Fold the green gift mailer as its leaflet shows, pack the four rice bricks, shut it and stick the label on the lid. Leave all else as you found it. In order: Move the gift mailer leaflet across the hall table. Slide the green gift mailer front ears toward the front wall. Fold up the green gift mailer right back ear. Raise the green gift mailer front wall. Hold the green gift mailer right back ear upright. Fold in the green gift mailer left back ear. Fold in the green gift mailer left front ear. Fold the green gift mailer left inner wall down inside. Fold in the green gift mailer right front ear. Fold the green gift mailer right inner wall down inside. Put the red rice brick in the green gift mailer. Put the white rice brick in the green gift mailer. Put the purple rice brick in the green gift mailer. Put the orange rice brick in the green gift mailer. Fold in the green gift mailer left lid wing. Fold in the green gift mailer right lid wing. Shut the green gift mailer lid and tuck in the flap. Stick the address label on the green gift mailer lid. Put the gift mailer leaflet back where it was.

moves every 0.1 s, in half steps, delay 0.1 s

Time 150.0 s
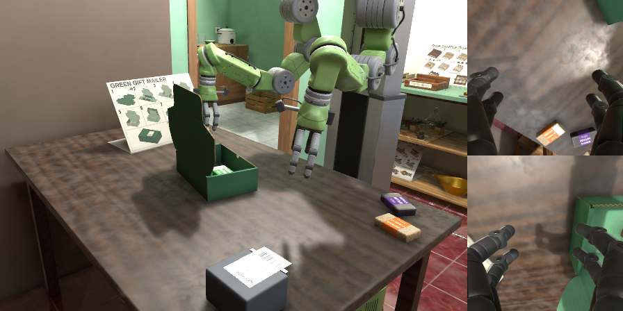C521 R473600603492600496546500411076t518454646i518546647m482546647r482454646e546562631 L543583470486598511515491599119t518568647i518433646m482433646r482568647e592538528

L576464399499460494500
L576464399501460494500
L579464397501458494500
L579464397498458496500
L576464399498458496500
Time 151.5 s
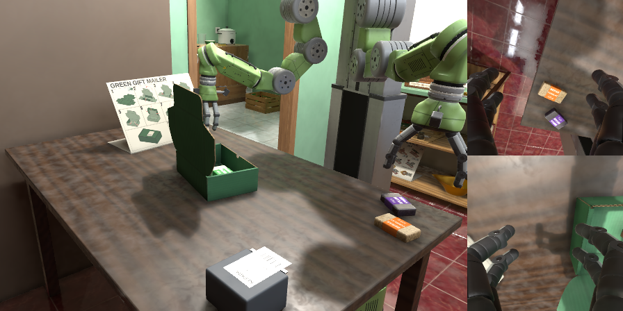C521 R473599603492600496546500411076t518454646i518546647m482546647r482454646e546562631 L600576438493600499415495553119t518568647i518433646m482433646r482568647e605530514

L543556613504466496500
L545556615504466496500
L545554617504464496500
L543554615504464496500
L543554615504466496500
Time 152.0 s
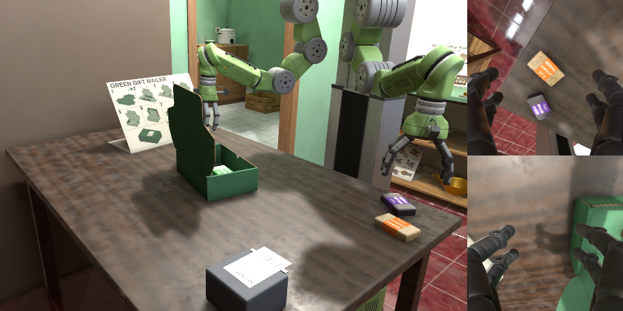C521 R473599603492600496546500411076t518454646i518546647m482546647r482454646e546562631 L610589467496600498403496525119t518568647i518433646m482433646r482568647e606544543

L543556613504466496500
L541554611503468494500
L537546596502472496500
L530536577502476496500
L519524548502484498500
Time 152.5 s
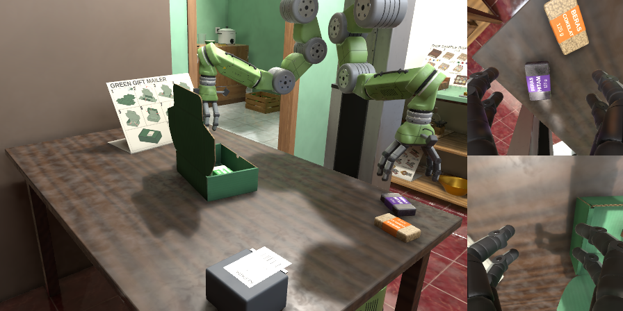C521 R473599603492600496546500411076t518454646i518546647m482546647r482454646e546562631 L621603496499600499400499494119t518568647i518433646m482433646r482568647e597550571

L510512523
hold
hold
hold
L500500500
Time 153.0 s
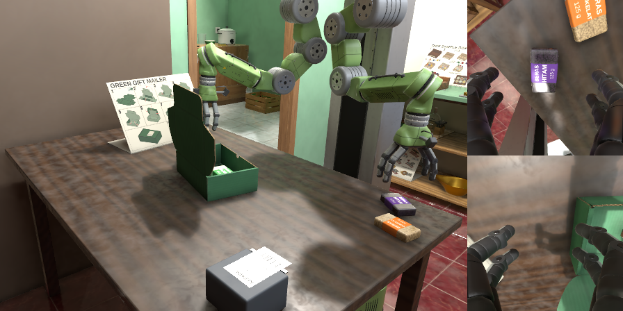C521 R473600603492600496546500411076t518454646i518546647m482546647r482454646e546562631 L623605501500600500401500489119t518568647i518433646m482433646r482568647e596551572

L500506502t500496499i500504500m500504500r500498499e502508500
L501526506t500491499i500509500m500509500r500492499
L501548512t500488500i500512500m500512500r500489500
L500568516t500490500i500512500m500512500r500488500
L500576518i500512500m500512500r500488500
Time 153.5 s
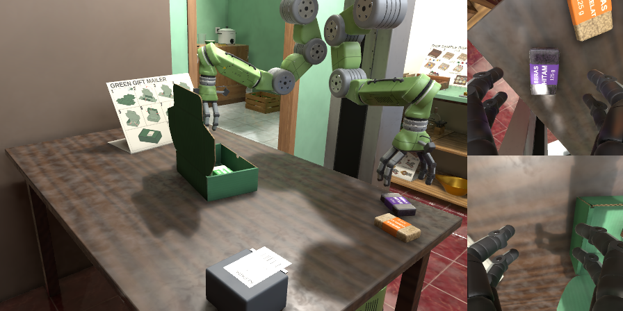C521 R473599603492600496546500411076t518454646i518546647m482546647r482454646e546563631 L623610502500600500401500489103t518560646i518441646m482440647r482561646e595554573

L501570514t500496500i500512500m500512500r500488500
L499558510t500496500i500512495m500512495r500488497
L500550504t500494500i500512490m500512490r500488492
L500544502t500492500i500513485m500513485r500487487
L502526500t500491496i500510488m500510488r500488487
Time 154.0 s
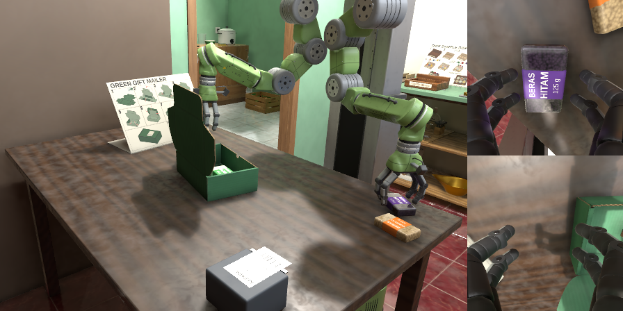C521 R473599603492600496546500411076t518454646i518546647m482546647r482454646e546563631 L622628505500600500401500489071t518549647i518462640m482462640r482540642e594559576

Lt500490492i500498501m500504493r500496493
Lt500491490i500495506m500498503r500501503
Lt500488487
Lt500491496i500508495m500507498r500492498
Lt500491503i500521489m500519491r500481491
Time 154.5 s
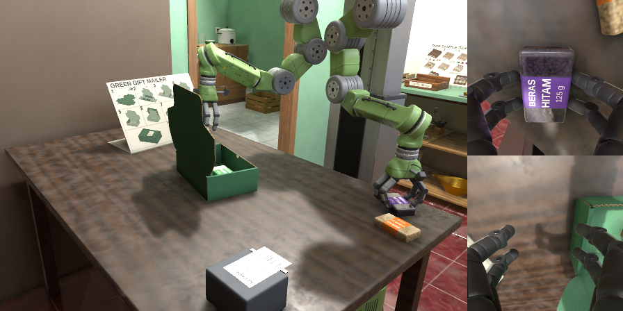C521 R473600603492600496546500411076t518454646i518546647m482546647r482454646e546563631 L622631505500600500401500489056t518533634i518461639m482463635r482538637e594559576

Lt500489505i500530484m500528485r500473486
Lt500483500i500529486m500527487r500471486
Lt500480496i500525490m500523491
Li500523491m500522492r500470487
Lt500480494i500523492
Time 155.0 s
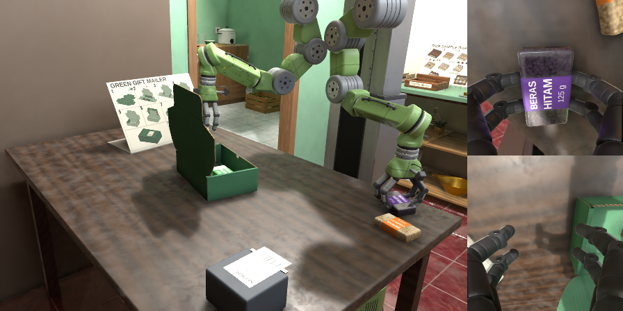C521 R473600603492600496546500411076t518454646i518546647m482546647r482454646e546563631 L622630505500600500401500489051t518534641i518467633m482469630r482536635e594559576

L502494500i500524492r500470487
L502470500
L500442498
L495418491502504500500
R500498504 L486410477506510501500
R492498517 L468422442512522503500t500480493i500524492m500523493
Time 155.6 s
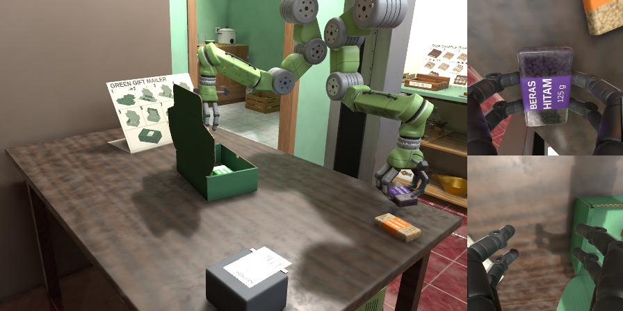C521 R473600603492600496546500411076t518454646i518546647m482546647r482454646e546563631 L622621504500600500401500490051t518534641i518467633m482468630r482536635e594556576

R485498529 L450444413518534504500
R480500534 L439460391520542504500
R480500536 L431468389520546504500
R480500536 L418470393520550506500t500479493i500525492
R482498534e494498503 L406472412520558506500e491482370
